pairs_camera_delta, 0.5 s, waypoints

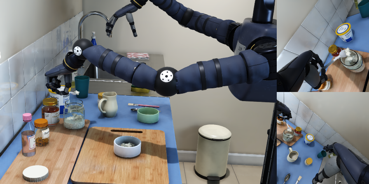R -72 -257 1664, -4 95 31, -100 -5 1, 96, tips 15 -12 123, 21 106 124, 4 106 125, -13 107 122, -28 104 102. L -295 12 1390, -15 96 25, 83 26 -49, 0, tips 18 -35 107, 19 -55 108, 7 -44 65, -10 -43 58, -22 -41 53. Camera 631, 4 -95 -32

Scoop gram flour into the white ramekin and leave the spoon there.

R: position x=+0 y=+0 z=-1 | L: position x=+31 y=+15 z=-32 rotation rx=+1.4 ry=+1.9 rz=-7.4 grip=+1 thumb thumb_x=-1 thumb_y=-5 thumb_z=-2 index index_x=+1 index_y=+5 index_z=-3 middle middle_x=+0 middle_y=+0 middle_z=+0 ring ring_x=+0 ring_y=+0 ring_z=+0 little little_x=+0 little_y=+0 little_z=+0
